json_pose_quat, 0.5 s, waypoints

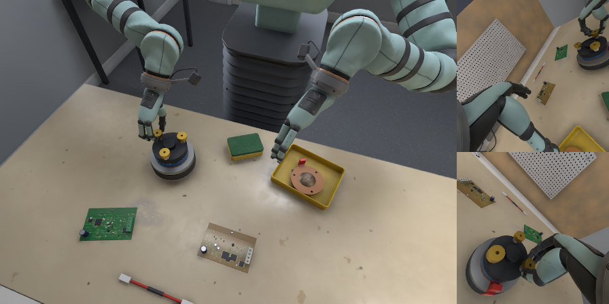R 530 -182 864, 0 0 -100, 99 -16 0, 17, tips 13 24 104, 18 54 105, 3 54 105. L 515 132 953, 1 0 -100, -93 35 -1, 81, tips 13 16 100, 18 -95 101, 3 -95 102. Base. Camera 851 103 1353, -54 -17 -82, -32 95 2
{"right": {"position": [0.530, -0.182, 0.864], "rotation": [0.002, -0.763, -0.647, 0.001], "gripper": 0.017, "thumb": [0.013, 0.024, 0.104], "index": [0.018, 0.054, 0.105], "middle": [0.003, 0.054, 0.105]}, "left": {"position": [0.515, 0.132, 0.953], "rotation": [0.003, -0.568, 0.823, -0.004], "gripper": 0.081, "thumb": [0.013, 0.016, 0.100], "index": [0.018, -0.095, 0.101], "middle": [0.003, -0.095, 0.102]}, "base": [0.000, 0.000, 0.000]}

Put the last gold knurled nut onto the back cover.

{"right": {"position": [0.531, -0.182, 0.865], "rotation": [-0.002, -0.951, -0.309, 0.001], "gripper": 0.002, "thumb": [0.014, 0.044, 0.097], "index": [0.017, 0.042, 0.101], "middle": [0.004, 0.047, 0.103]}, "left": {"gripper": 0.080, "index": [0.018, -0.096, 0.100]}}
